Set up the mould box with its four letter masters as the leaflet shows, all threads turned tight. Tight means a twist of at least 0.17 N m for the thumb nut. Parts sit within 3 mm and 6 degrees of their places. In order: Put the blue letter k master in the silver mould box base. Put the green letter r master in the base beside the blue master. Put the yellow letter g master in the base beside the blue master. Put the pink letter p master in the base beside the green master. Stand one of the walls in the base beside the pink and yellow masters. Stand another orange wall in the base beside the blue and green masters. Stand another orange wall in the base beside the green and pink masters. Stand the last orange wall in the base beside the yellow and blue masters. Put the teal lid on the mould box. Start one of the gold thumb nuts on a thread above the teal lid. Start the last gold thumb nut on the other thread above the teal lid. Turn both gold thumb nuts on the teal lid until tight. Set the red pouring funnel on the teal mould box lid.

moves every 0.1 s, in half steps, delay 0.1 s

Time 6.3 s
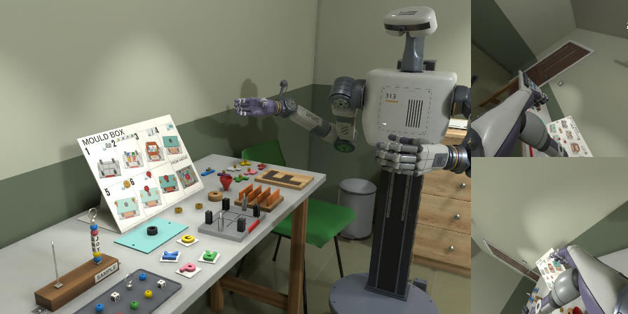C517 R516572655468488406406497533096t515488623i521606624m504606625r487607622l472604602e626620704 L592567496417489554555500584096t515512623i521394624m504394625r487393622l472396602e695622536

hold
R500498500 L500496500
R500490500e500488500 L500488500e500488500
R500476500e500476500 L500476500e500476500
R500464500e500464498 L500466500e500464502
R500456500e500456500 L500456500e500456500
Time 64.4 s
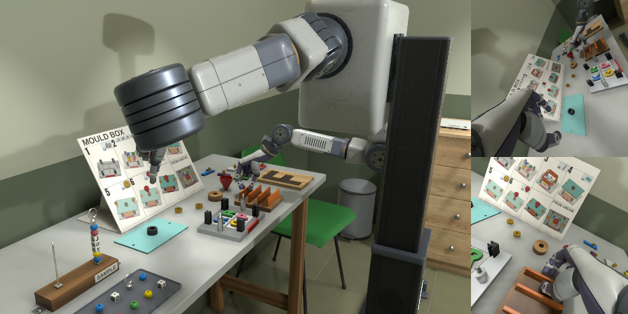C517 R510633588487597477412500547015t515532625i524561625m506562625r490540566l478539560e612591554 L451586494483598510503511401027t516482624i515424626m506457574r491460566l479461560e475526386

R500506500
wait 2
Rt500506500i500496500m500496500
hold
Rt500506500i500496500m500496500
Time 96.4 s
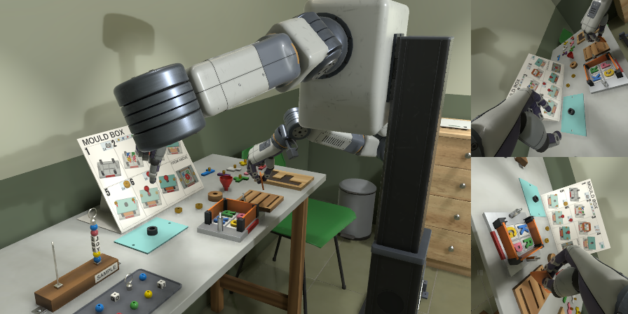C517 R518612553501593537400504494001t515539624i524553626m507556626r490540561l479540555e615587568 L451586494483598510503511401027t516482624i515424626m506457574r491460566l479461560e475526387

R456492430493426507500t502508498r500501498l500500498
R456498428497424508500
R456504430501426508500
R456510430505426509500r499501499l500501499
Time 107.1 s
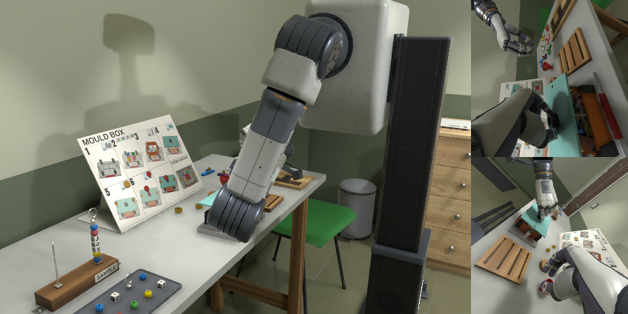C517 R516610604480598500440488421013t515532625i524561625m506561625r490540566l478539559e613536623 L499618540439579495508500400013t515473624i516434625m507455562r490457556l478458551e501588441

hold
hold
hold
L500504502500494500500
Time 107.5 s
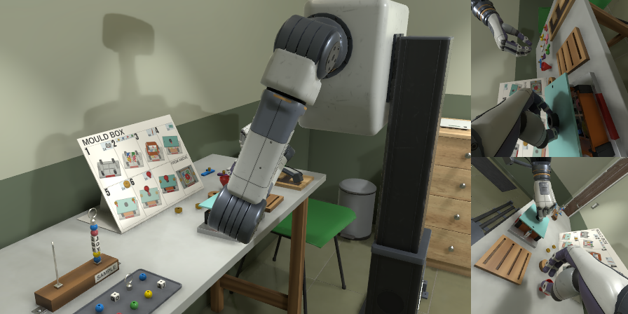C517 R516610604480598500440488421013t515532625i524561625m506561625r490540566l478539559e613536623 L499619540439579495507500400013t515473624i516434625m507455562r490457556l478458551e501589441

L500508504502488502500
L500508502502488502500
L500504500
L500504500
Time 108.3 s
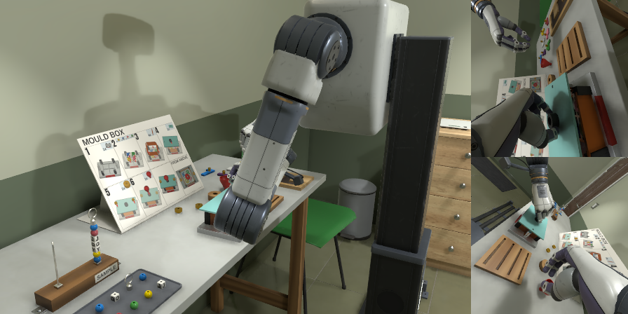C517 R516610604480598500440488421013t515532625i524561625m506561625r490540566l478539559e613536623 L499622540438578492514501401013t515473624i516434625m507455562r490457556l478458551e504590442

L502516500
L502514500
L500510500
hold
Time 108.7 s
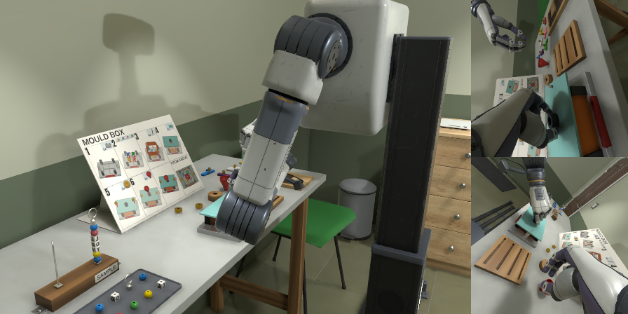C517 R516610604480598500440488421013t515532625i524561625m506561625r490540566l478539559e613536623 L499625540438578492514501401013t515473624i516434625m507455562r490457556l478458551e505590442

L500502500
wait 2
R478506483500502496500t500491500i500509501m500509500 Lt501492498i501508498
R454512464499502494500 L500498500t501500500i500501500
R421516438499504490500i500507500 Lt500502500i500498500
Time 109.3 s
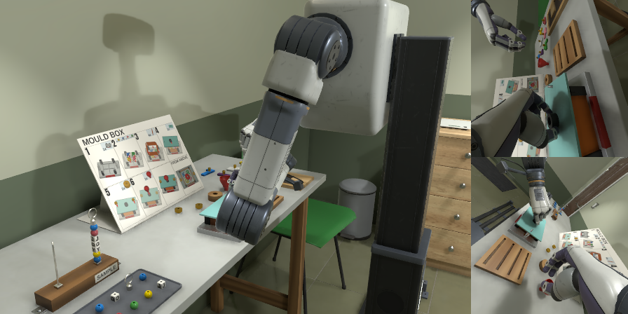C517 R515610603480598501440489421017t514531625i524563625m506563625r490540566l478539559e612537623 L499626540438578492514501401014t515473624i515434625m507455562r490457556l478458551e505590442

R400520424499504488500 L498494500t500504500i500496500
R388524410500504486500 L498484500t500505500i500494500m500501503r500501502l500501501
R390530411500506486500 L495472495500502498500m500501507r501503503l501502505
R391538413500506486500e371556463 L473454475499508490500m500502507r500501505l500501503e459480471
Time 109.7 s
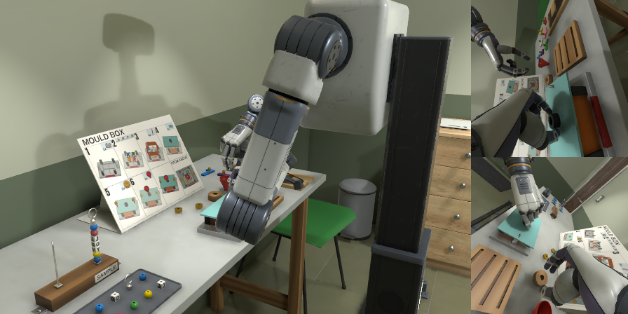C517 R497615590488599500437493422031t514524625i524569625m506570625r490540566l478539559e594550621 L499624540438578492514501401020t515478624i515430625m507456563r490457556l478458551e505590442

R397548418499506488500e377548453 L445442449498516482500m500500506r500501503l501501505e425460437
R410558429501504490500 L416446422497524473500i500499500m500500505r500500502l501501504e399432398
R428566441501504492500 L400458406498530468500r500500502e392402371
R458562465 L393470397498534466500m500500503r500500502l500501502e398370357
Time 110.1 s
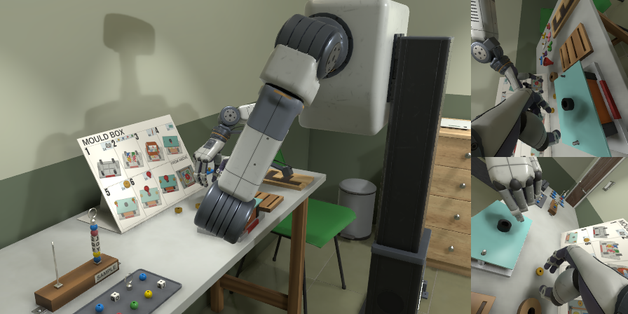C517 R477624574498600500434498425031t514524625i524570625m506570625r490540566l478539559e569560612 L490615532446584497504499400023t515480624i515427625m507457571r490459561l478460557e492583431

R480550484500502498500 L397476399500534466500r500500502e415352365
R496530498 L408484411502530468500r500500502l500500501e435352388
L420490424505526472500r500500502e455370418
L425494431505524476500r500500502e469388440
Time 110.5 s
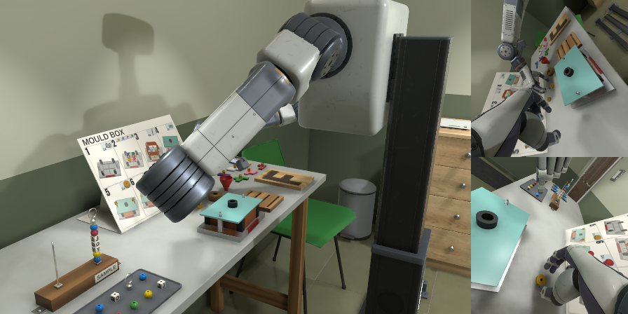C517 R471634569501600500433500426031t514524625i524570625m506570625r490540566l478539559e561564605 L471610513466594506481499402024t515480624i515426625m507457574r490459563l478461559e475557406

L429498435504522480500
L433498438504520480500r500500501e495444471
L440500443506518483500e509476477
L453502454506516485500e514500485
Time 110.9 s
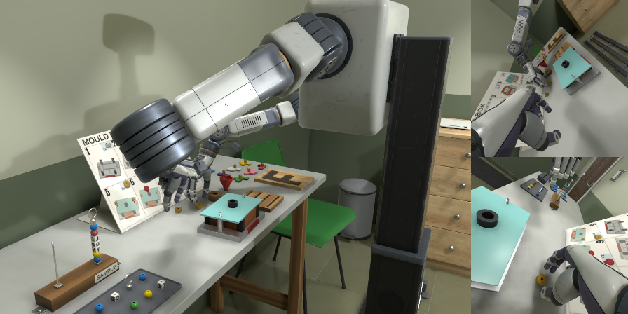C517 R471634569500600500433500426031t514524625i524570625m506570625r490540566l478539559e562564606 L458610501481597513467506406024t515480624i515426625m507457574r490459565l478461559e471539396

L468506466505512489500e511508493
L482504484503508494500
L495502495
hold
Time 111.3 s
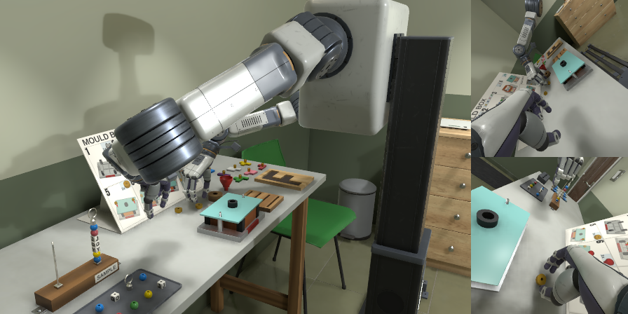C517 R471634569500600500433500426031t514524625i524570625m506570625r490540566l478539559e562564606 L450610494490598517460512409024t515480624i515426625m507457574r490459566l478461559e473539394

hold
hold
Lt500502501i500497501m500500502
Lt500510502i502488502m499498516
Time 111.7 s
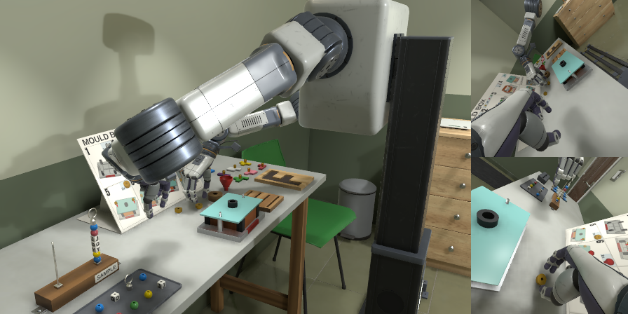C517 R471634569500600500433500426031t514524625i524570625m506570625r490540566l478539559e562564606 L451610494490598517459512409024t515480624i515426625m507457574r490459566l478461559e473539394

Lt500521501i504479501m498483537
Lt500526498i507474498m499452546
Lt500522497i506483498m501442533
Li505489498m502460513
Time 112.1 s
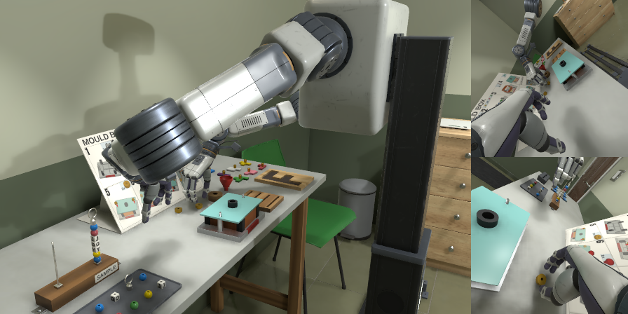C517 R471634569500600500433500426031t514524625i524570625m506570625r490540566l478539559e562564606 L451610494490598517459512409074t515503625i521401626m505428621r490459566l478461559e473539394

Li502496499m501478501
hold
hold
R500516500 Lt500498501i500503501m500502500
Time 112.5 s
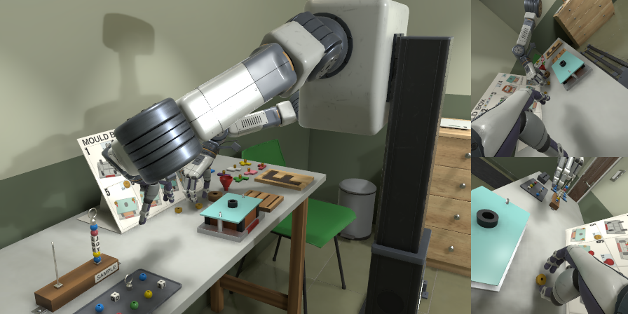C517 R471634569500600500433500426031t514524625i524570625m506570625r490540566l478539559e562564606 L451610494490598517459512409096t515512623i524394624m506395626r490459566l478461559e473539394

R500530500 Lt500489501i500512501m500511500
R502536498 Lm500511500
R500528500 Lt500487501i500511500m500511500
R500518500 Li500510500m500511500
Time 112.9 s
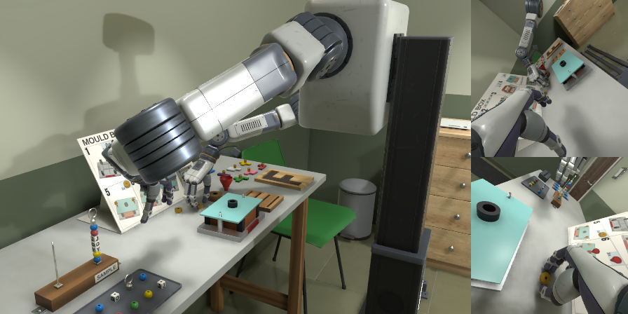C517 R471639569500600500433500426031t514524625i524570625m506570625r490540566l478539559e561566604 L451610494490598517459512409083t515503624i524406626m506405626r490459566l478461559e473539394

Li500511500m500512500
Lt500497498i500510500m500512500
Lt500492499i500510499m500512499
Lt500490500i500511500m500512500
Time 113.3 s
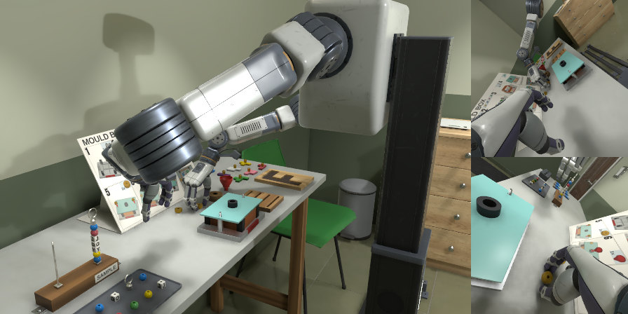C517 R471640569500600500433500426031t514524625i524570625m506570625r490540566l478539559e561567603 L451610494490598517459512409061t515495625i524419626m506419626r490459566l478461559e473539394

Lt500489500i500505500m500505500
Lt500489500i500505500m500505500
Lt500490500i500504500
Rt501507500i500496500m500495500 Lt500498499i500505499m500505499
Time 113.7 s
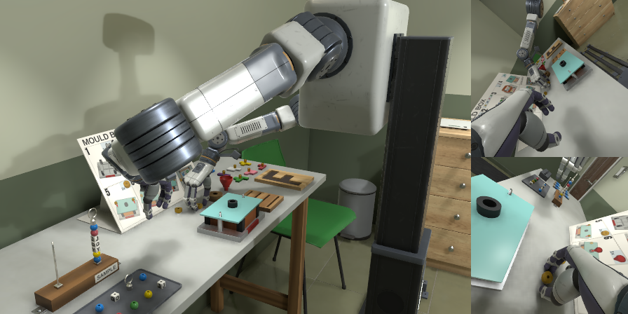C517 R471640569500600500433500426031t514524625i524570625m506570625r490540566l478539559e561567603 L451610494490598517459512409039t515481624i524428625m506428625r490459566l478461559e473539394

Lt500496500i500502500m500501500
Rt500507500i500496500m500495500 Lt501495499i500503499m500503499
Rt500505500i500496500m500495500 Lt500497500i500499500m500499500
Rt500501500i500496500m500495500 Lt500497500i500502500m500502500
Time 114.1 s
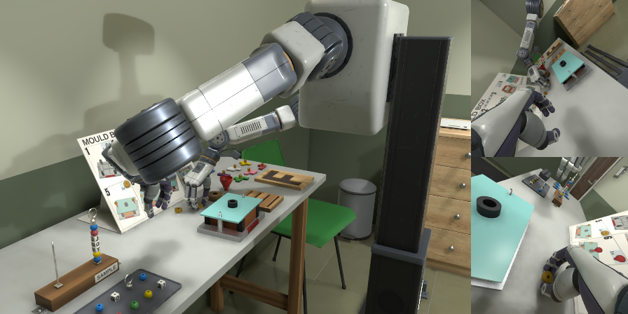C517 R471640569500600500433500426020t515530625i524565625m506565626r490540566l478539559e561567603 L451610494490598517459512409029t515476624i524432625m506432625r490459566l478461559e473539394

Ri500495500m500500499 Lt500501501i500498501m500498501
Rt500506499i499499500m500498499
Rt501512497i499499499m500497498r500500498l501500498 Lt500501500
R500498500t501513497i499498499m500495499r500500497
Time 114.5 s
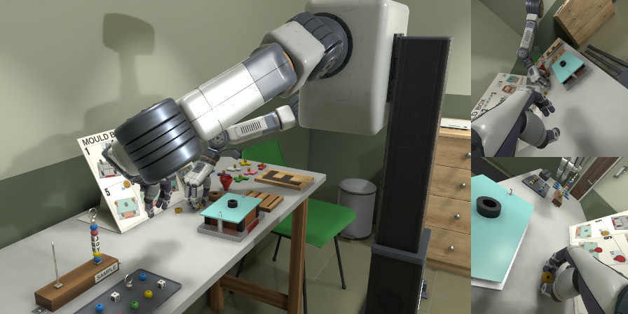C517 R471640569500600500433500426018t515530625i524563626m506564625r490540566l478539559e561567603 L451610494490598517459512409031t515476625i524430626m506430625r490459566l478461559e473539394

R500490500t501510497l501501497
R502476500500498500500i499495499r500500497
R510448497500488500500m500494497r500500497l501500498
R523424493500474500500l500500498
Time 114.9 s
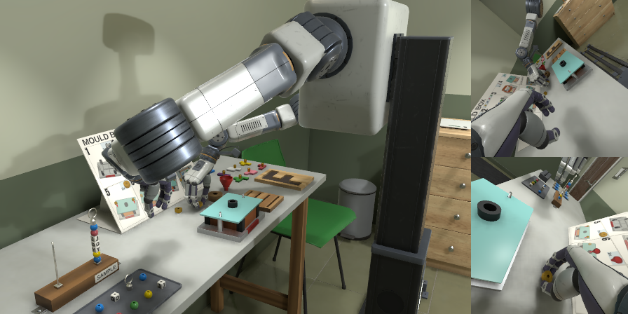C517 R472636569500600500435500424017t515532625i524564626m506564626r490540562l479540556e562565605 L450610494490598517459512409031t515476624i524430626m506430625r490459566l478461559e473539394

R540420488500456500500r500500497l500500498
R554436484500444500500t500511497m500495498l500500498
R561452481500436500500t500512496i499495498m500494498r500501497l500501498
R563466481500434498500t500513496i499494498r500501497l500501498
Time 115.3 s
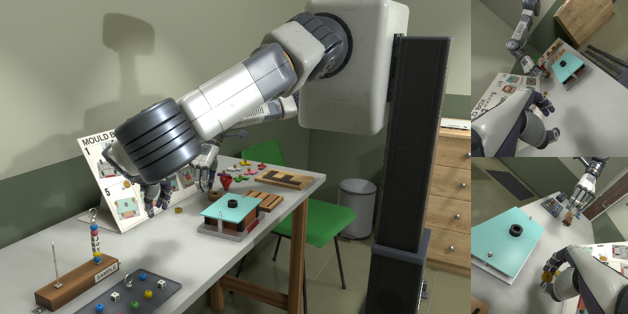C517 R480623566499600500459500409017t515532625i524564626m506564625r490540559l479540554e563561609 L451610494490598517459512409031t515476624i524430626m506430625r490459566l478461559e473539394

R561474481498432498500l500501498
R561480481498434498500r500501498e489484509
R563486481498434498500l500501499
R563490481500434498500
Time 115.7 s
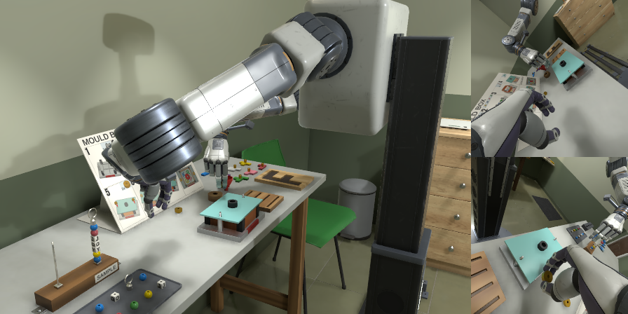C517 R492618562500600500503500400017t515532624i524564625m506564625r490541557l478541551e563558612 L451610494490598517459512409031t515476624i524430626m506430625r490459566l478461559e473539394

R561496481500434500500r499502499
R556498482500438500500
R548506485500448498500
R538512488500460498500t501511497i499495499
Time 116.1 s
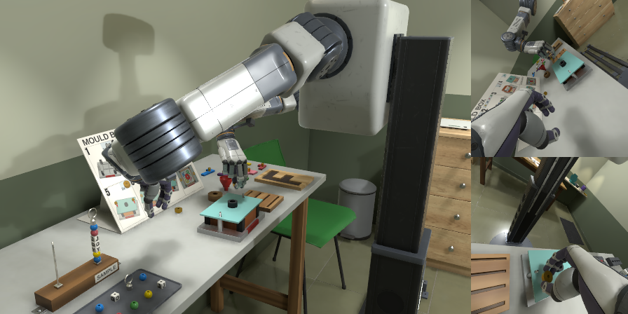C517 R503617559499600500545500411017t515532624i524564625m506564625r490543556l478542551e561556612 L451610494490598517459512409031t515476624i524430626m506430625r490459566l478461559e473539394

R521518492500476498500t501510497m500494498
R508518497t500509498i499496499m500495499
R502514500
hold
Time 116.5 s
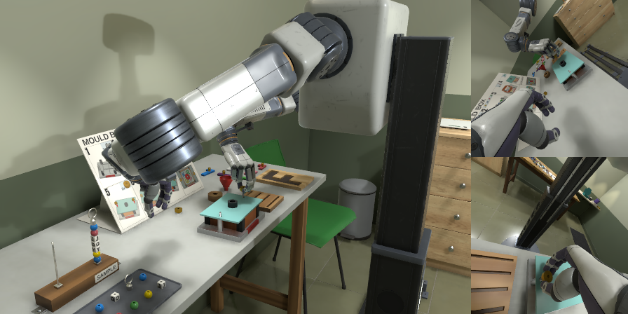C517 R507621558500600500557500418017t515532625i524564625m507564626r489543556l478542551e560557611 L451610494490598517459512409031t515476624i524430626m506430625r490459566l478461559e473539394

hold
hold
R500500500498500502500
R500502502494500503500
R500504502494500503500
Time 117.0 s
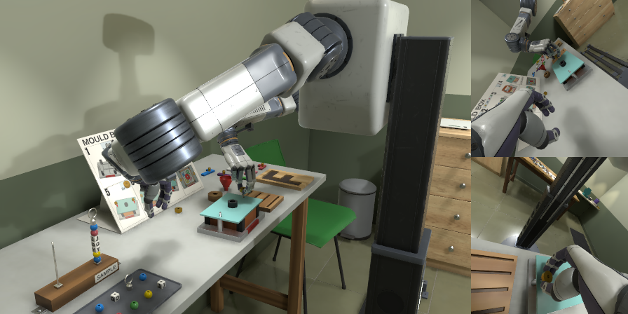C517 R507621558500600499557500418017t515532625i524564625m507564626r489543556l478542551e560558611 L450610494490598517459512409031t515476624i524430626m506430625r490459566l478461559e473539394

hold
R498504500
R498504500
R500508500
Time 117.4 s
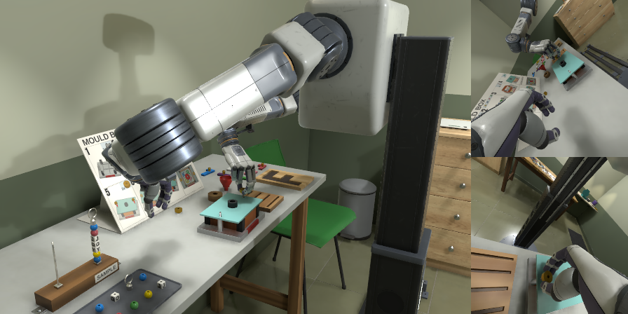C517 R507622558499600497557498418017t515532625i524564625m507564626r489543556l478542551e561558611 L451610494490598517459512409031t515476624i524430626m506430625r490459566l478461559e473539394

R500508500
R502510500
R500508500
R500506500
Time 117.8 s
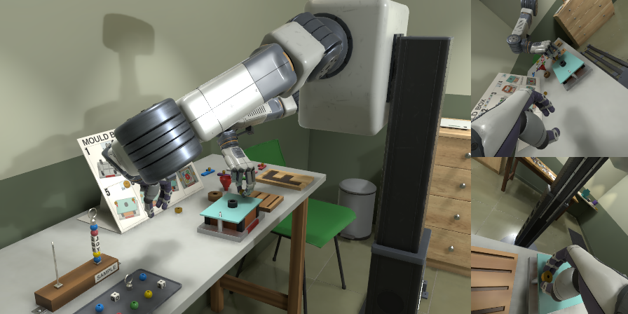C517 R507624558499600497557499418017t515532625i524564625m507564626r489543556l478542551e561559610 L451610494490598517459512409031t515476624i524430626m506430625r490459566l478461559e473539394

R500504500
hold
hold
L501504524498492498500
L502510555497484494500
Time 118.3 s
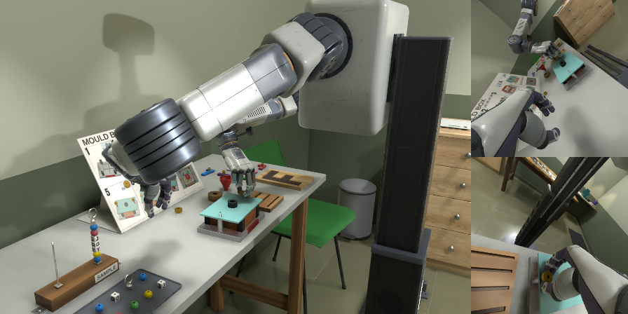C517 R507624558499600497557499418017t515532625i524564625m507564626r489543556l478542551e561559610 L451610494490598517459512409031t515476624i524430626m506430625r490459566l478461559e473539394

L505514593495474491500
L505516617495466491500
L508518636493462491500
L508520638493460489500
